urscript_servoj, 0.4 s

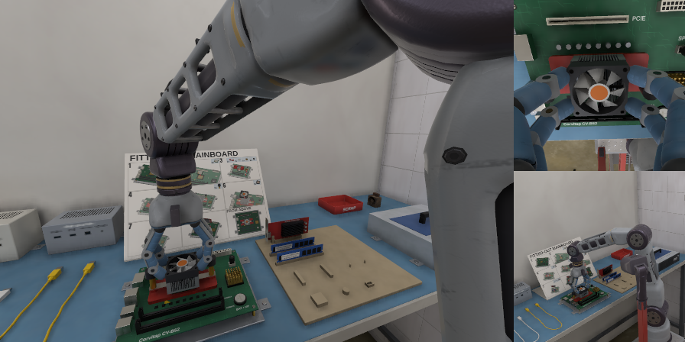R joints -25 5 105 -1 70 116, 721 186 79, 1 -1 -100, -1 -100 1, 53, tips 19 -35 146, 18 34 146, -18 35 146, -18 -35 146. Torso joints 168. Base. Head -19 12. Camera 336 160 344, 92 -32 -22, -32 -95 0
servoj([-0.4380, 0.0838, 1.8272, -0.0097, 1.2258, 2.0197])
rq_move(147)
set_thumb([0.019, -0.035, 0.146])
set_index([0.018, 0.034, 0.146])
set_middle([-0.018, 0.035, 0.146])
set_ring([-0.018, -0.035, 0.146])
set_torso([0.168])
set_base([0.000, 0.000, 0.0000])
set_head([-0.3293, 0.2167])

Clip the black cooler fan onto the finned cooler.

servoj([-0.4379, 0.0887, 1.8386, -0.0098, 1.2100, 2.0197])
rq_move(178)
set_thumb([0.019, -0.021, 0.143])
set_index([0.018, 0.013, 0.141])
set_middle([-0.018, 0.015, 0.142])
set_ring([-0.018, -0.015, 0.141])
set_base([0.000, 0.000, 0.0001])
set_head([-0.3294, 0.2178])
